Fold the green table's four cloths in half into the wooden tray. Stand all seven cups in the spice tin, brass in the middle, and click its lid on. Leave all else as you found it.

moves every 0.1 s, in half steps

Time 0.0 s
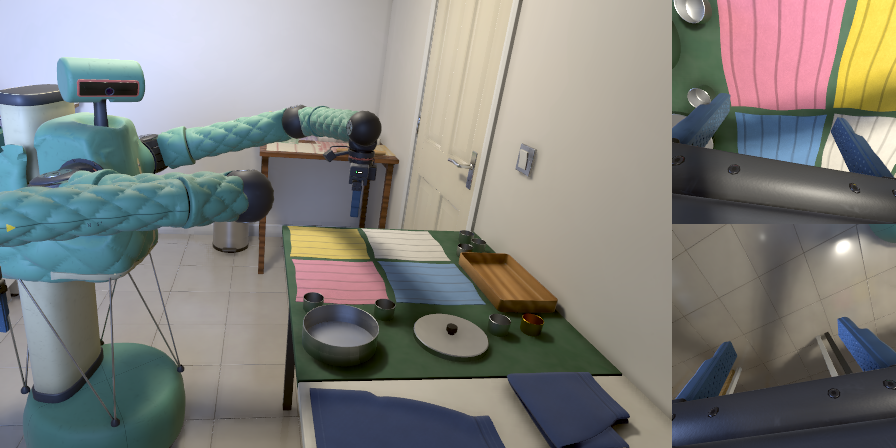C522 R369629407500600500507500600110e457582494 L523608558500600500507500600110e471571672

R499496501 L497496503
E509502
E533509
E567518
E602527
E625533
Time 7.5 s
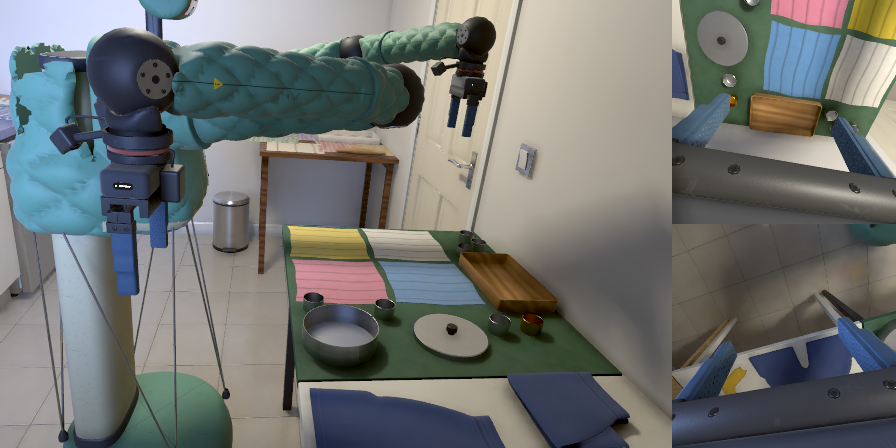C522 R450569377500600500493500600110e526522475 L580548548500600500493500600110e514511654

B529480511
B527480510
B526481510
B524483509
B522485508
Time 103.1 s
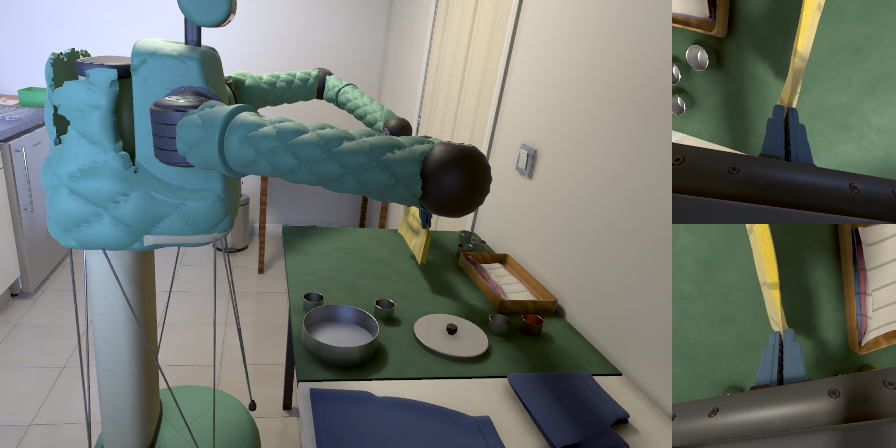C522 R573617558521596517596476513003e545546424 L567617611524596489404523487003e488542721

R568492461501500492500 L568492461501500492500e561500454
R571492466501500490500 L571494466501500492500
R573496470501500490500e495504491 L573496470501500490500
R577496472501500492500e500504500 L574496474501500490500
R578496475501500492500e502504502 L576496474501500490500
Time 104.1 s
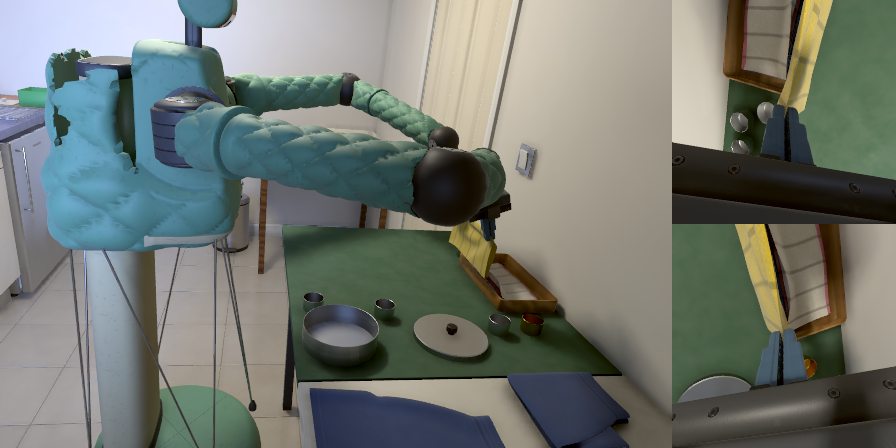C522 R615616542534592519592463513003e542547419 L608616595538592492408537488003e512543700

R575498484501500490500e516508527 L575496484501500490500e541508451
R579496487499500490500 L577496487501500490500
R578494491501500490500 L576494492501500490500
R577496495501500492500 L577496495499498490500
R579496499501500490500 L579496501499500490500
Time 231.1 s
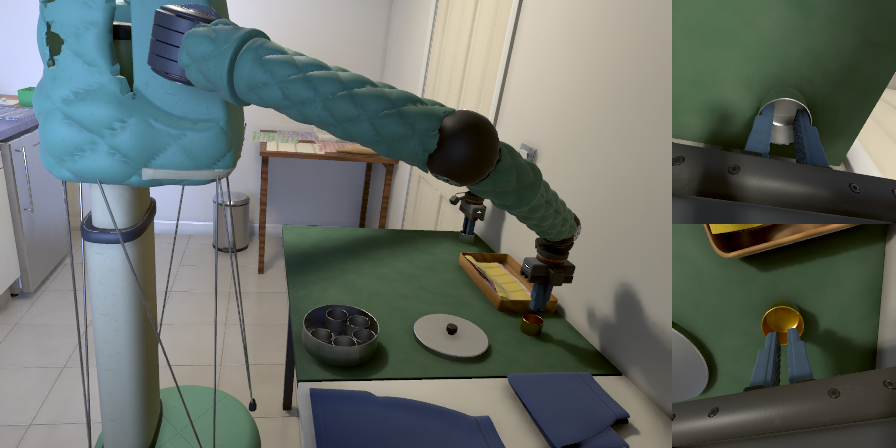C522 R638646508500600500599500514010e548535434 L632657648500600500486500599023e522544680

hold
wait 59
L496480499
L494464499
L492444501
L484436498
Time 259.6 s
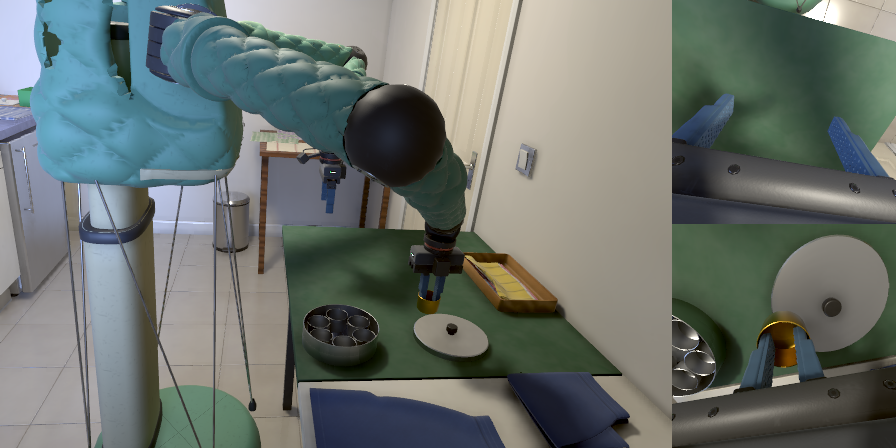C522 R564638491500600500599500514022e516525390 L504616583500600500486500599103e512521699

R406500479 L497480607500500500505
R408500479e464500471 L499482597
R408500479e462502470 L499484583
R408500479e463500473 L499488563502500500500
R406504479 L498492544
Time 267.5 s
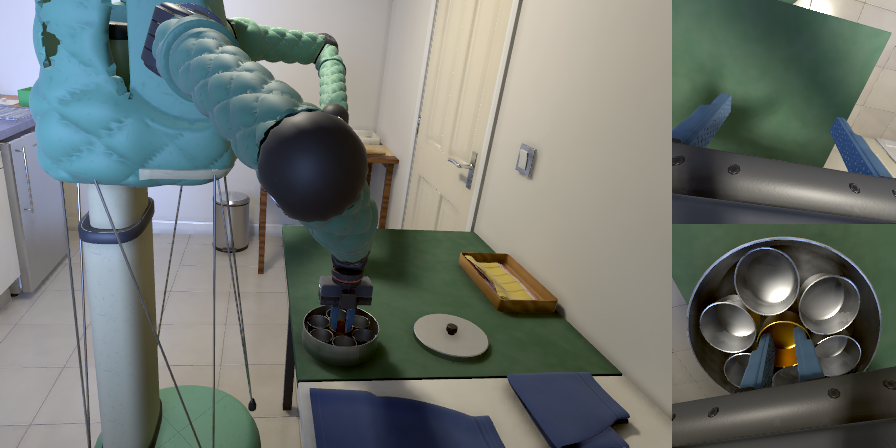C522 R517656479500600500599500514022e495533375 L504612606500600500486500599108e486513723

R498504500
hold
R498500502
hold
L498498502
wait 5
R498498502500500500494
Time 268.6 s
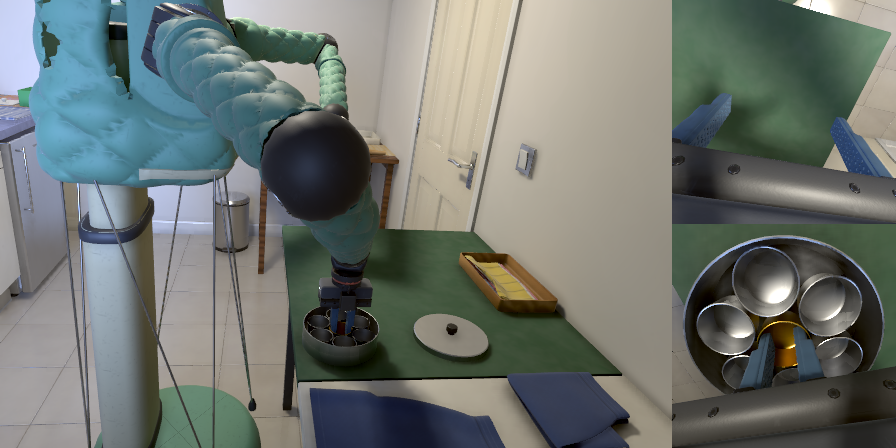C522 R517656479500600500599500514022e495533375 L504612606500600500486500599108e486513723

hold
hold
hold
R498496502500500500493
hold
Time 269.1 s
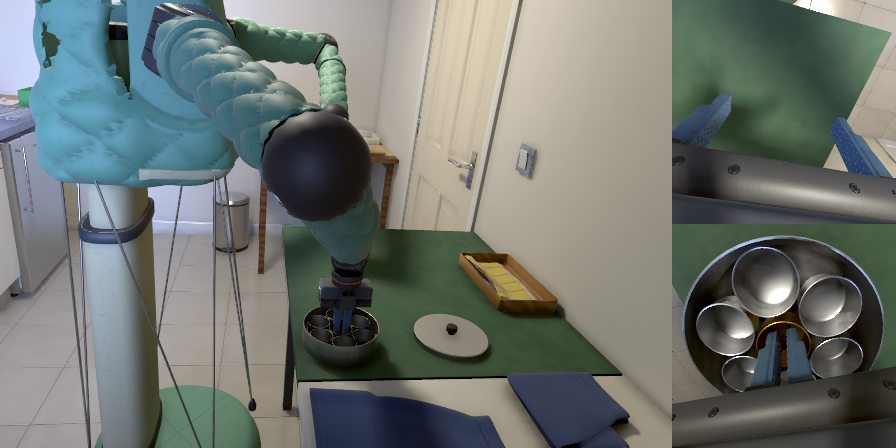C522 R517656479500600500599500514009e495533375 L504612606500600500486500599108e486513723

hold
R498492500
R498484500
R498470502
R498456502
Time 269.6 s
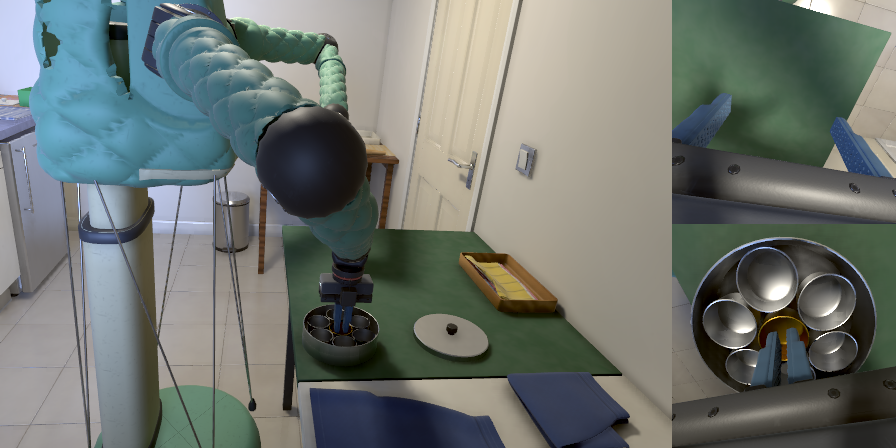C522 R517652479500600500599500514009e494532374 L504612606500600500486500599108e486513723

R498450502
R496452501
R498462502
R498474502
hold
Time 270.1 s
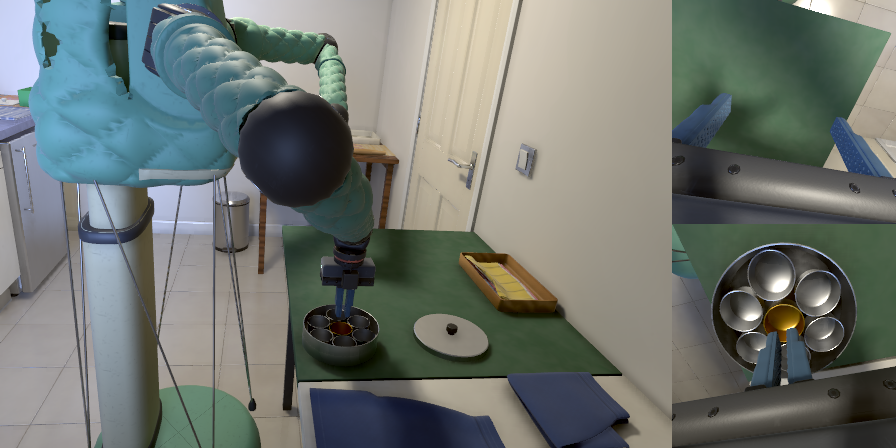C522 R517643479500600500599500514009e490528372 L504612606500600500486500599108e486513723

R498494502
hold
hold
R510496503500500498503
R525492508500502498508e526496516
R543490512
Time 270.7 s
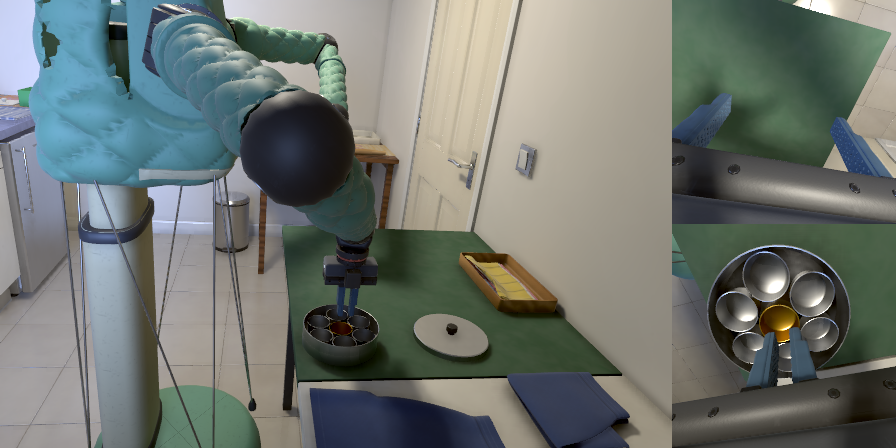C522 R519643479500600500599500514017e491528372 L504612606500600500486500599108e486513723

R559488514500500500507
R572490516
R584492520500500500508
R590496521e561494539
R592498521500500500508
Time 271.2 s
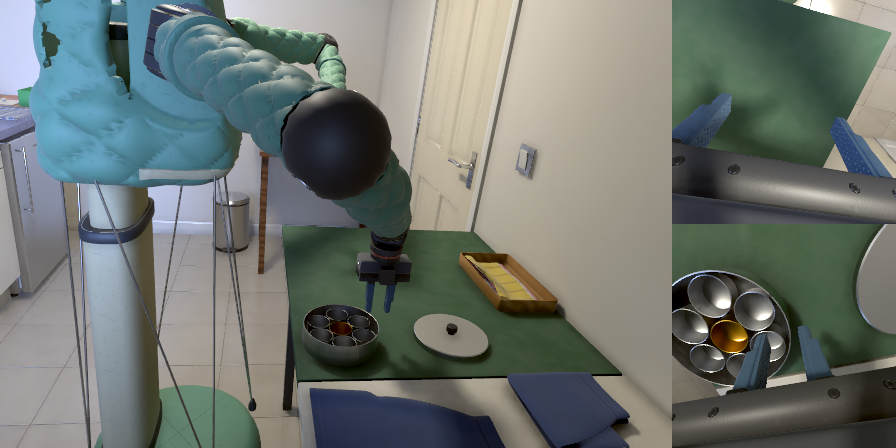C522 R539641484500600500599500513032e502526378 L504612606500600500486500599108e486513723

R590498519
R588500518498500498506
R588500518
R590502521e558504548
R588506518500500500500e558502550
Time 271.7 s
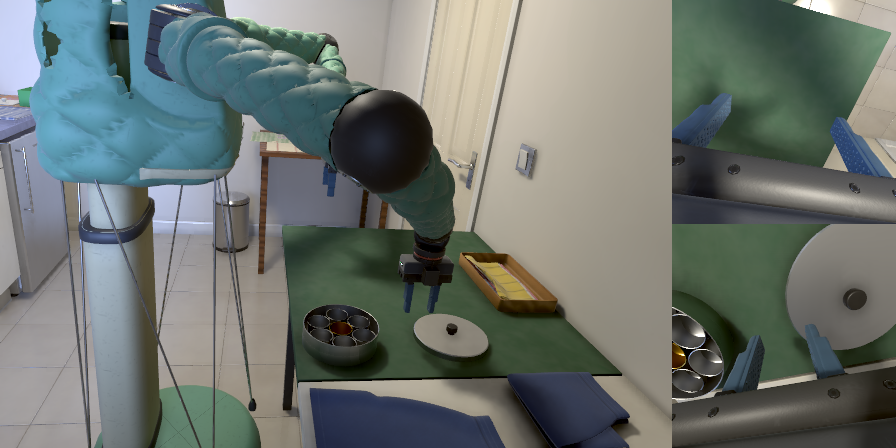C522 R563642488500600500599500513046e514527388 L504612606500600500486500599108e486513723

R588510518e555508552
R575518515e548516549
R561524513e540520544
R543522510e531514535
R529516508
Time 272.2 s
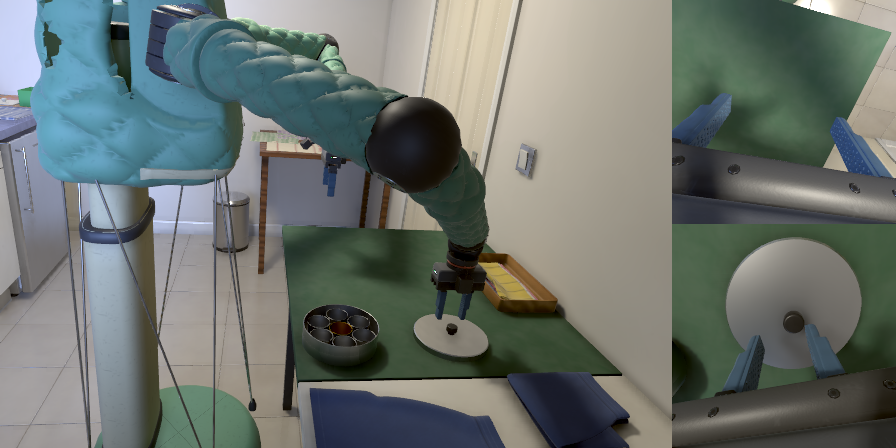C522 R581648492500600500599500513046e524529398 L504612606500600500486500599108e486513723

R514506504
hold
hold
hold
R500504502
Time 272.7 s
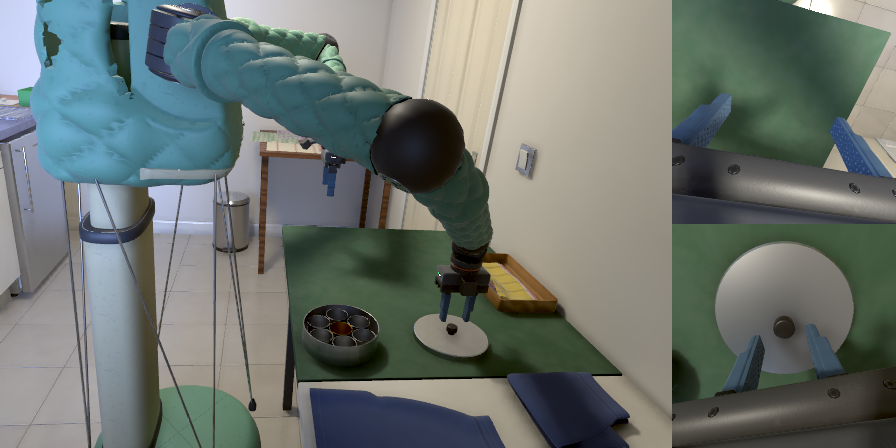C522 R583649492500600500599500513046e525529399 L504612606500600500486500599108e486513723

R500514502
R500524502
R498528500500500500493
R498528500
R496522499500500500489
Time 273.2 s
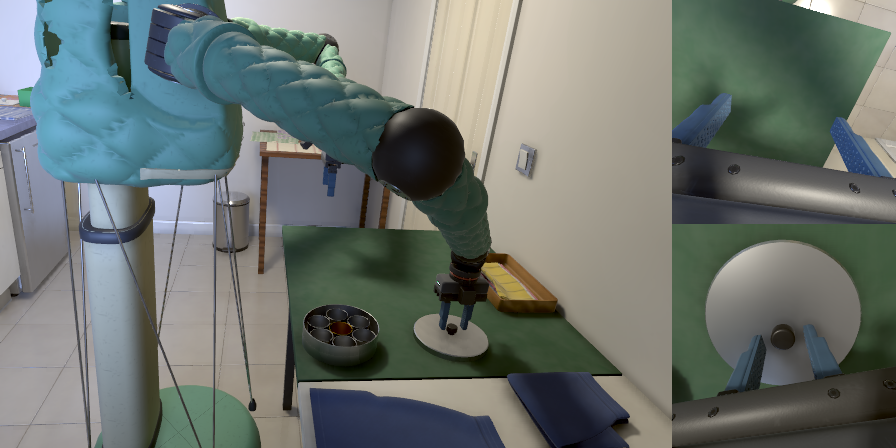C522 R584655492500600500599500513039e527533401 L504612606500600500486500599108e486513723

R498516500
R498510500
R498504502
hold
hold
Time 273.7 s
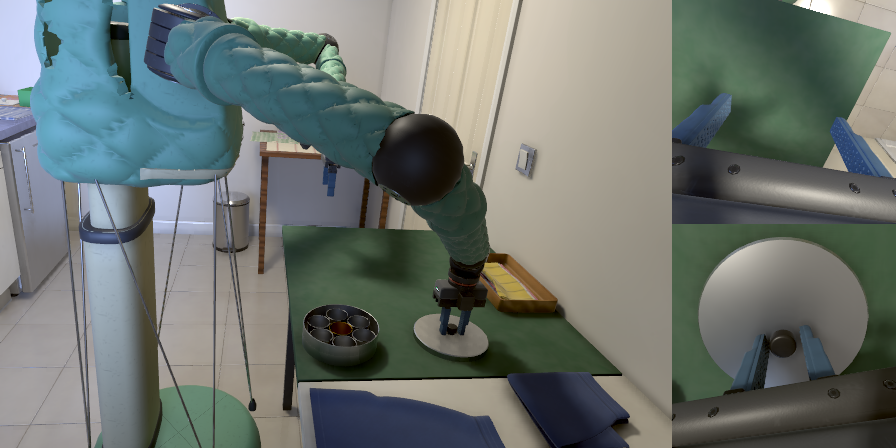C522 R584658492500600500599500513035e527534402 L504612606500600500486500599108e486513723

R498498502500500498492
hold
hold
hold
R498498500500500500473
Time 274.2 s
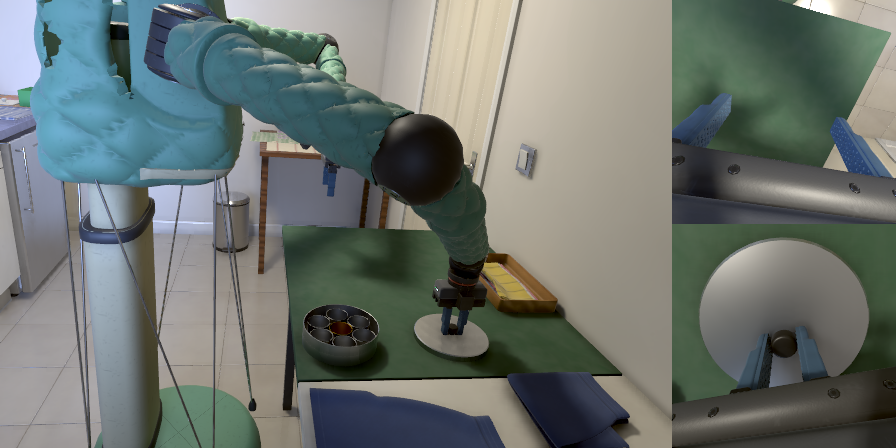C522 R584658492500600500599500513026e527534402 L504612606500600500486500599108e486513723

hold
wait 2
R498488500
R496474499
R496458501
R490448499
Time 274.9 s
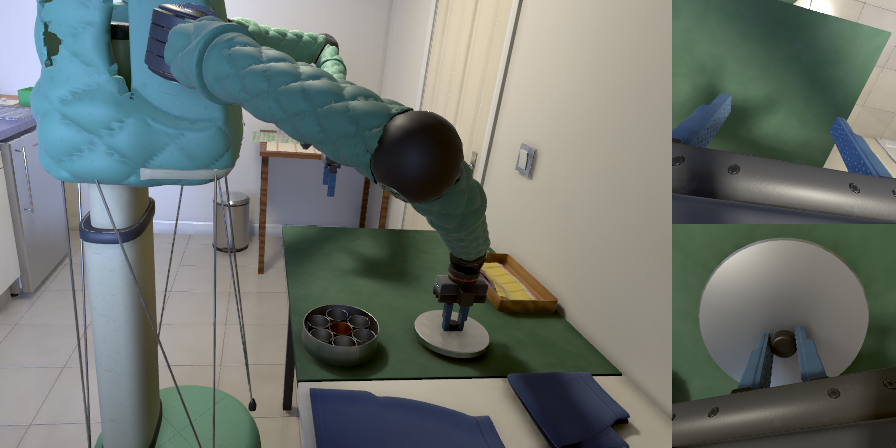C522 R583654492500600500599500513025e526533400 L504612606500600500486500599108e486513723

R476440497e494472487
R459440492
R443452490
R433468489
R425480487
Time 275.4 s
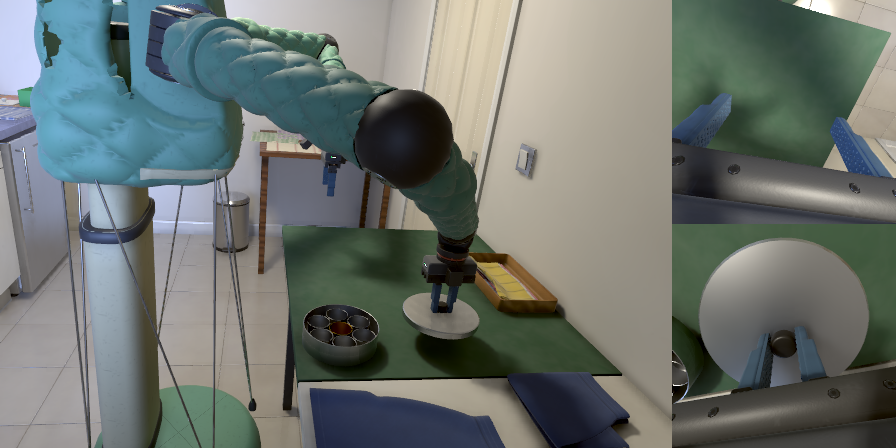C522 R572642490501600500599499513025e519526392 L504612606500600500486500599108e486513723

R425488487
R423494485e473498476
R423494485e475496478
R421494487
R421494487
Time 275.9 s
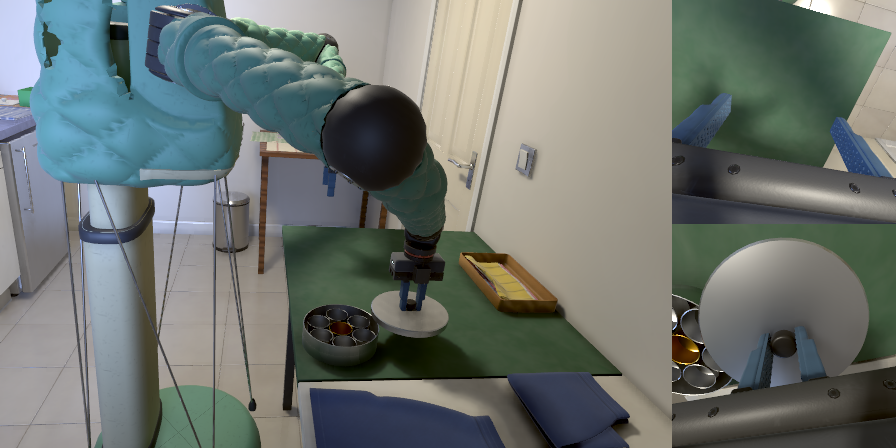C522 R553641486501600500599499513025e509526384 L504612606500600500486500599108e486513723

R421496487
R423496485
R425496487e472502482
R423498487e472500482
R421500487e472500482
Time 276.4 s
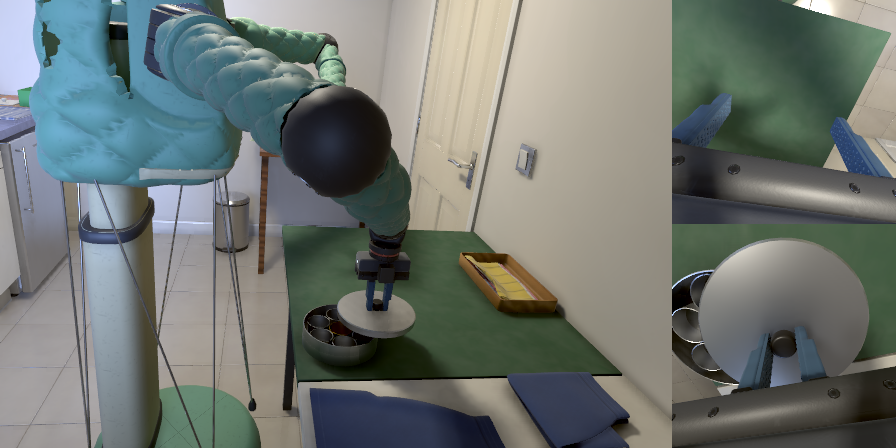C522 R534640483501600500599499513025e499526377 L504612606500600500486500599108e486513723

R425502487
R433504489
R443506490
R460510494
R474512498500500502500
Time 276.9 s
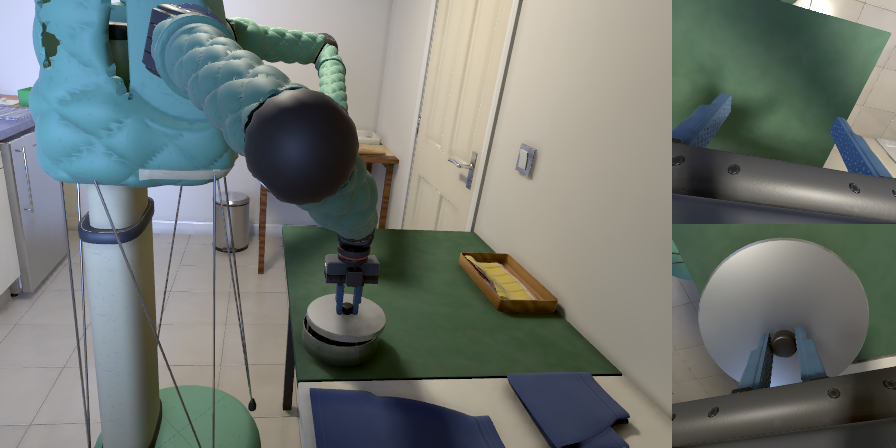C522 R519642480501600500599499513025e491528372 L504612606500600500486500599108e486513723

R486508500
R494500501
hold
hold
R498500502
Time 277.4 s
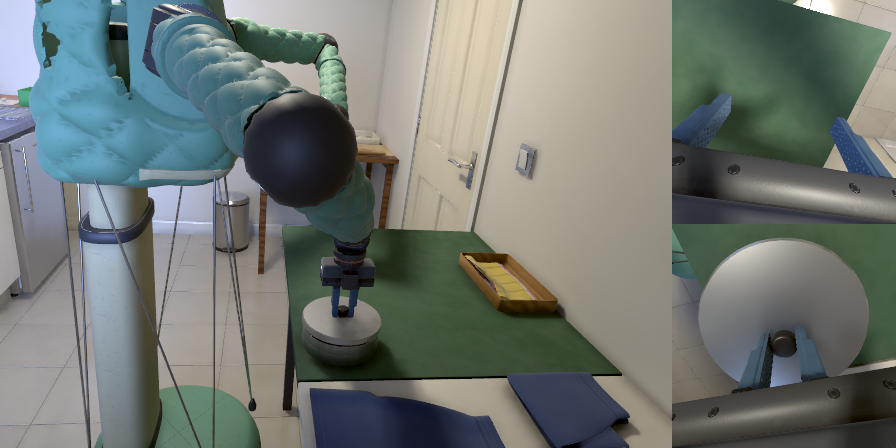C522 R517644479500600500599500513025e491528372 L504612606500600500486500599108e486513723

R498502502500500498500
R498504502
R498504502
R498504502
R498502502
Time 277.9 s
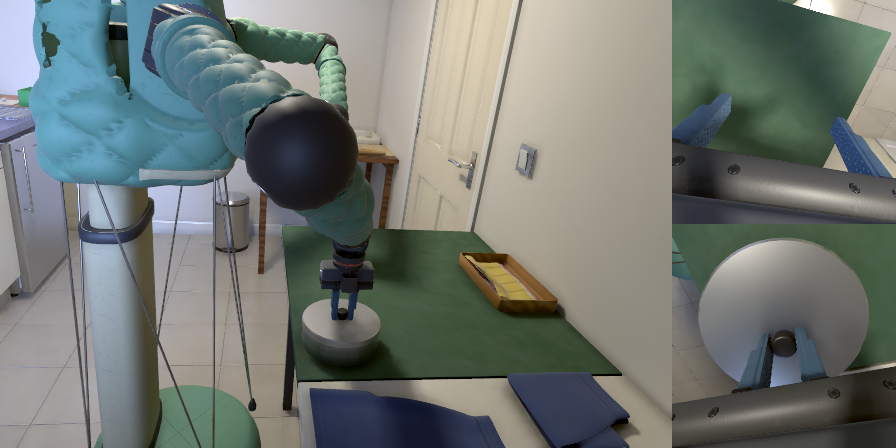C522 R517646480500600500599500513025e491529373 L504612606500600500486500599108e486513723

R498502502
R498502502
hold
hold
hold
R498500502
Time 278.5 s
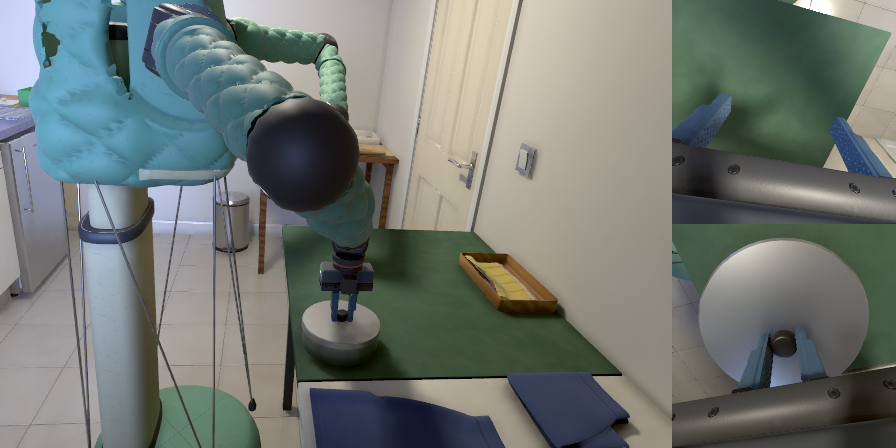C522 R517647480501600500599499513025e492530373 L504612606500600500486500599108e486513723

R498502502
R498504502
R498504502
R498502502
R498500502
R498500502
hold
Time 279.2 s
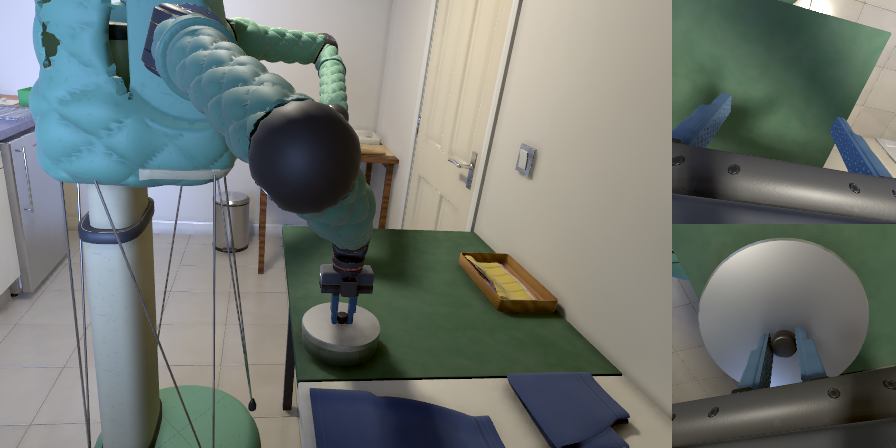C522 R517648480500600500599500513025e492530373 L504612606500600500486500599108e486513723

hold
R498502502
R498506502
R498508502
R498510502
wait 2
R498510502e516504512
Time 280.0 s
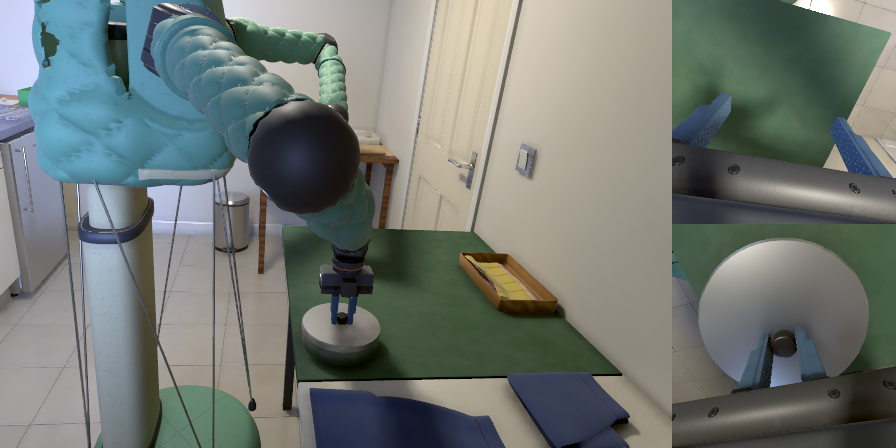C522 R517649480500600500599500513025e493530373 L504612606500600500486500599108e486513723

R498512502
R498514502
R498516502
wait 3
R498512502
R498506502
R498502502
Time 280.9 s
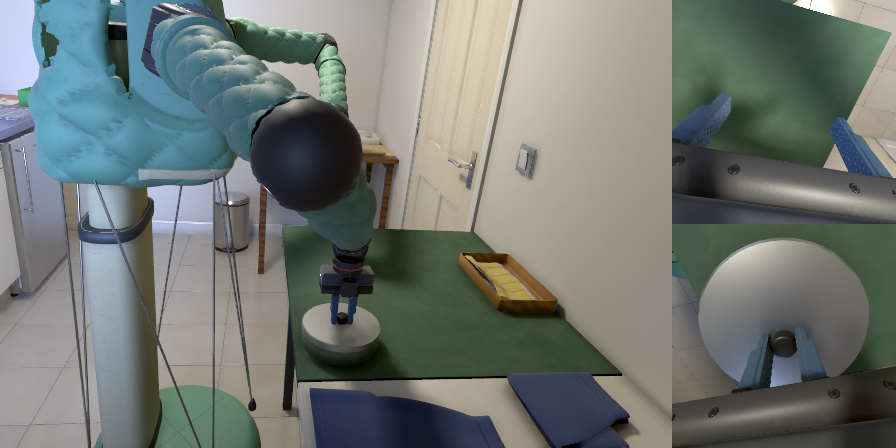C522 R517649480500600500599500514025e493530374 L504612606500600500486500599108e486513723

R498496502
R498492502
R498490502
R498486502
R496484501
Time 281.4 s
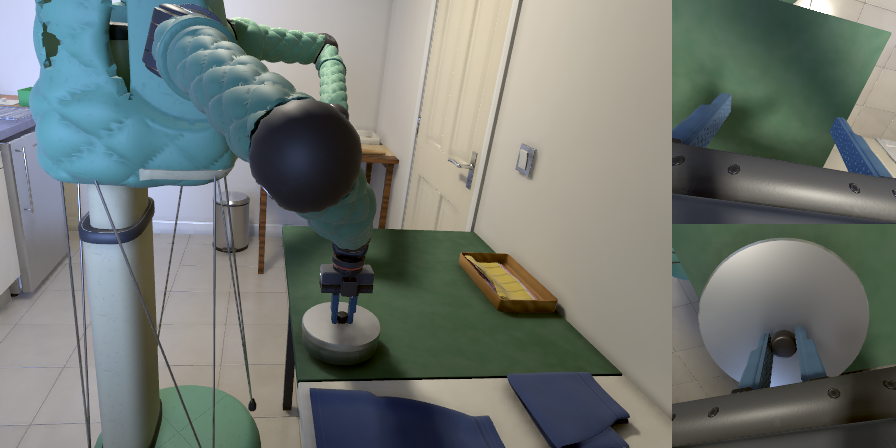C522 R517648480500600500599500514025e492530373 L504612606500600500486500599108e486513723

hold
R498492502
hold
hold
R498496502
R498500502
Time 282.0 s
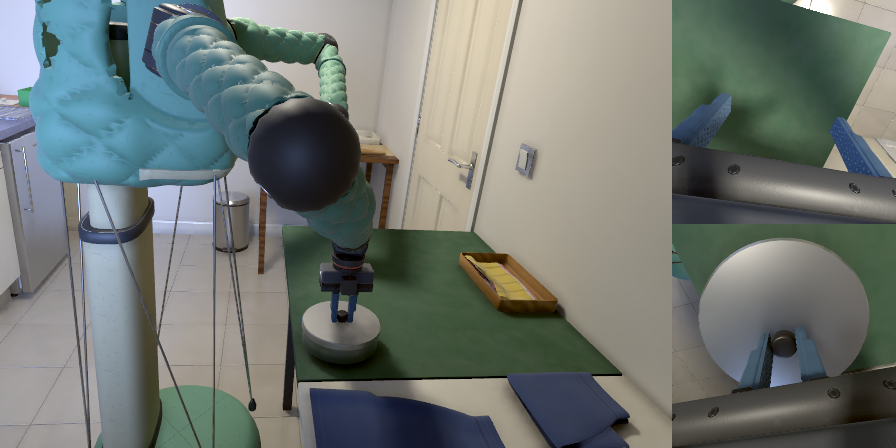C522 R517647480500600500599499513025e492529373 L504612606500600500486500599108e486513723

R498502502
R498502502
R498500502
R498498502
R498496502
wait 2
R498494502
R498498502500500500519
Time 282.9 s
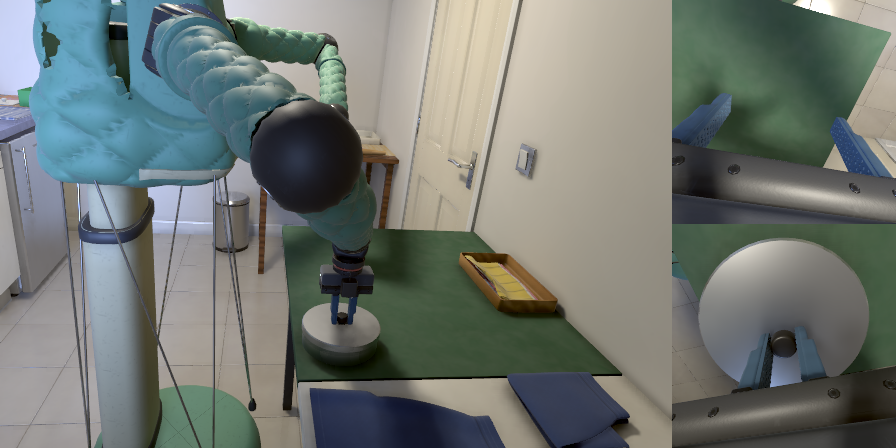C522 R517649480500600500599500513025e493530373 L504612606500600500486500599108e486513723

hold
hold
hold
R498496502
R498494502
R498488502500500498506
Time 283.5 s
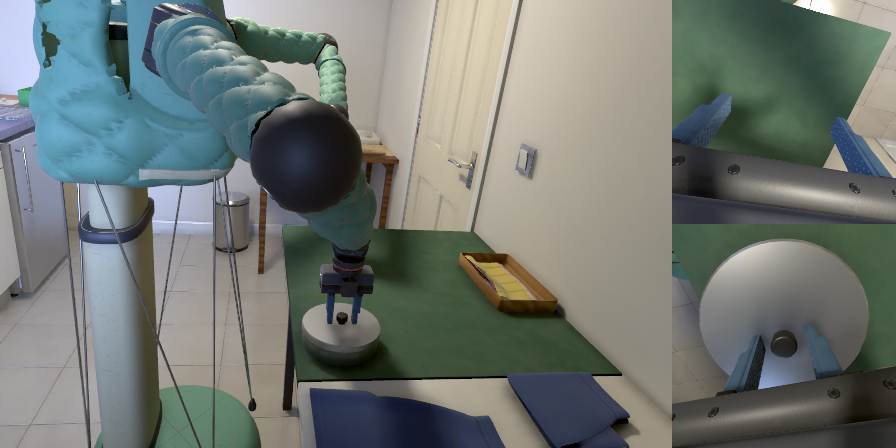C522 R517648480500600500599500513044e493530373 L504612606500600500486500599108e486513723

R498478502
R498466500500500500512
R502452500e499476496
R508440499500500500518e495474495
R527432494
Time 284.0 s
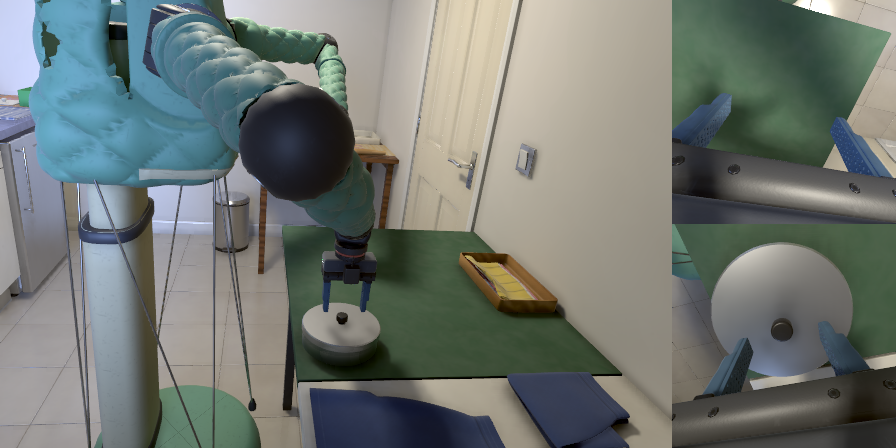C522 R518639480501600501599499514080e490525371 L504612606500600500486500599108e486513723

R546432486500500500513
R561436480
R570446475498500500509
R577454472
R575456470500500500504
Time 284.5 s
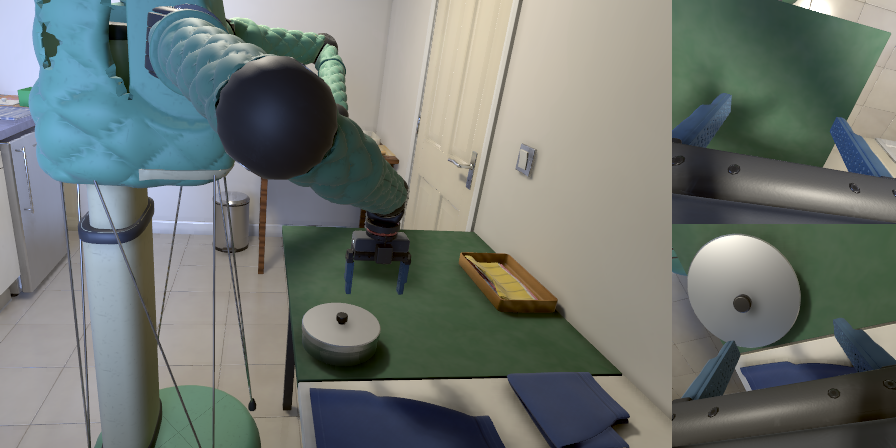C522 R534624474500600500599500514102e485520368 L504612606500600500486500599108e486513723

R576456464500500500500e504478501
R572460460500500500503
R573462456
R569468451
R563472454
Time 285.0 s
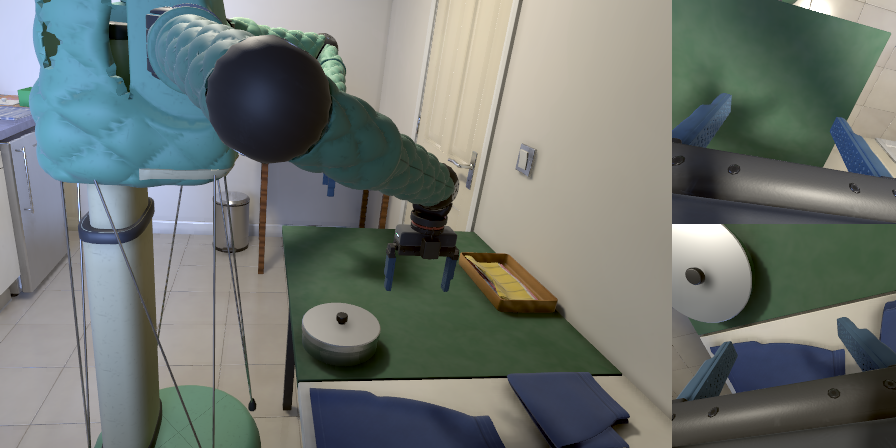C522 R553615463500600501599500514109e483515367 L504612606500600500486500599108e486513723

R552478461
R540484471
R527490480
R514494490
hold
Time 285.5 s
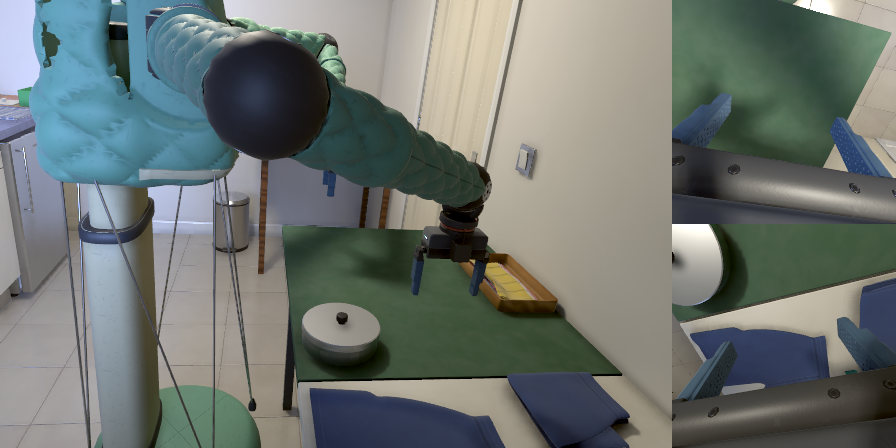C522 R563612455500600501599500514109e482515367 L504612606500600500486500599108e486513723

hold
hold
hold
hold
R498498502
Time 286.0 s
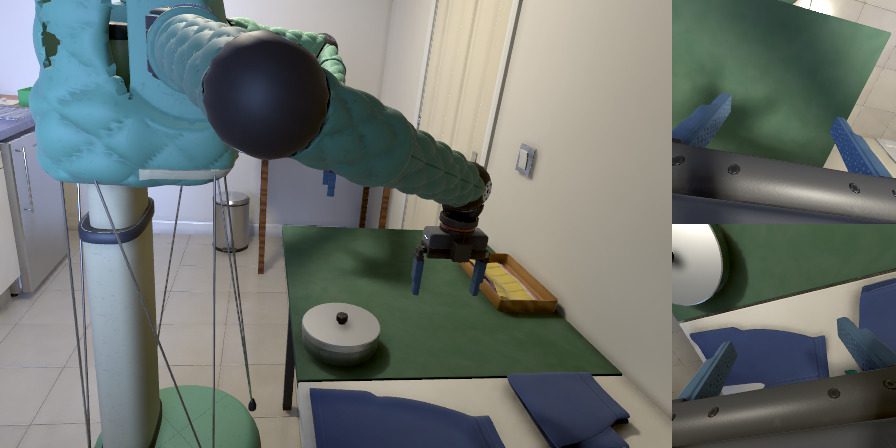C522 R563612455500600500599500514109e482515367 L504612606500600500486500599108e486513723

hold
hold
